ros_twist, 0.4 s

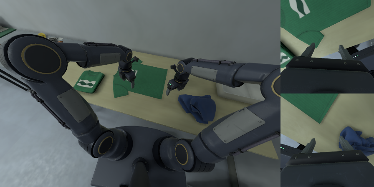R 422 -164 149, 0 0 -100, 53 -85 0, 82. L 433 148 176, 0 0 -100, -62 -78 0, 82. Base. Head 8 58. Camera 41 10 687, 52 7 -85, 14 -99 0

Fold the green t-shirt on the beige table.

right_twist: {linear: {x: 0.027, y: 0.041, z: -0.045}, angular: {x: 0.00, y: 0.01, z: 0.51}}
right_gripper: {position: 0.073}
left_twist: {linear: {x: -0.006, y: 0.073, z: -0.061}, angular: {x: 0.00, y: 0.00, z: -0.62}}
left_gripper: {position: 0.073}
cmd_vel: {linear: {x: 0.000, y: 0.000}, angular: {z: 0.000}}
head: {pan: 0.00, tilt: 0.00}
